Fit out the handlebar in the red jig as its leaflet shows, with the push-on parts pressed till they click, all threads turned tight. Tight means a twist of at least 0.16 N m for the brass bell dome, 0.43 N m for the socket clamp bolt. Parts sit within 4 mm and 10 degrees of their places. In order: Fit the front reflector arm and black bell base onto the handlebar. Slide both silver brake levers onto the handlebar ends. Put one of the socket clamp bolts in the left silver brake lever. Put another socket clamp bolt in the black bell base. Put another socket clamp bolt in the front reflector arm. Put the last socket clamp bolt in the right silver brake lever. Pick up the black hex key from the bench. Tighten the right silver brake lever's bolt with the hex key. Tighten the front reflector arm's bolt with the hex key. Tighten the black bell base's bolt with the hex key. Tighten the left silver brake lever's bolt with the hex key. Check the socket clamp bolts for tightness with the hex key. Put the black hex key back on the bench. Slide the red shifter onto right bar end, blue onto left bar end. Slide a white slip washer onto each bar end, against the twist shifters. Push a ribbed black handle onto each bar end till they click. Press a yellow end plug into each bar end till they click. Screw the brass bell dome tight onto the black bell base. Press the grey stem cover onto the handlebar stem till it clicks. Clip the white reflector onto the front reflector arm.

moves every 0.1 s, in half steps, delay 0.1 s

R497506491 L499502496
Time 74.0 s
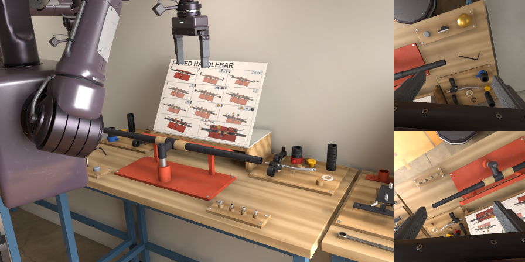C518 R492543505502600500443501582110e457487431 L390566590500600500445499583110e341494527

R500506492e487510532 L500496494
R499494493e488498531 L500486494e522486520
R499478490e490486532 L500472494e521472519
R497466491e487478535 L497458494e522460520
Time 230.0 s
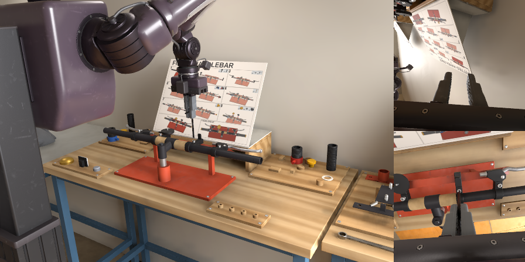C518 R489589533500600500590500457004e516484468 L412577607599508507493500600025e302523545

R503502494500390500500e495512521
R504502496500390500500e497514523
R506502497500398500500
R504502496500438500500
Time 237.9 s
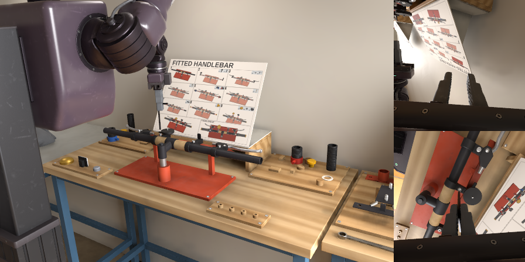C518 R462588555500600500508500600004e489476491 L411577607599508507493500600025e302523545

hold
hold
hold
R497508497
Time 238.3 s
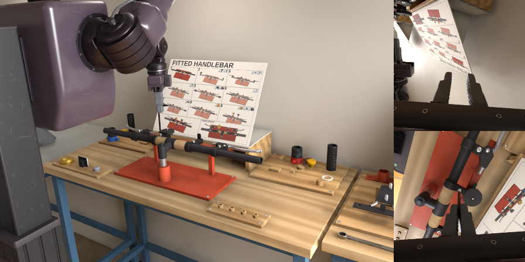C518 R462588554500600500508500600004e489477491 L412577607599508507493500600025e302523545

R499514496
R501516496
R501514496
R499510496
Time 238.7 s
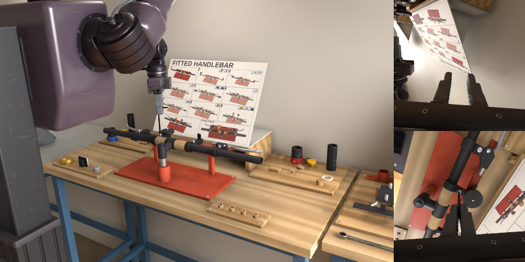C518 R462591554500600500508500600004e489478492 L411577607599508507493500600025e302523545

hold
hold
hold
R499504493500546500500
R499504490500592500500
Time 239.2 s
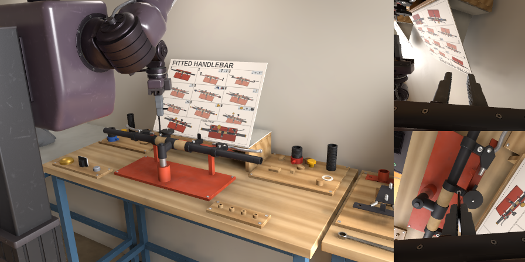C518 R462591554500600500512500599004e490479493 L411577607599508507493500600025e302523545

R497504489501608501500
R496504490501610501500
R494504491499610501500
R494504491499610501500e510542519
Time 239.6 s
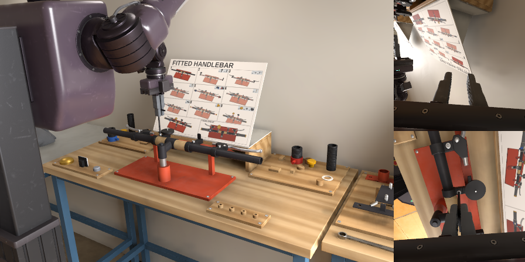C518 R461591553500600500580500560004e497486493 L412577607599508507493500600025e302523545

R493504493500610500500e507540518
R492504494500608500500e507542518
R493504496501610501500e505542517
R494504497501610501500
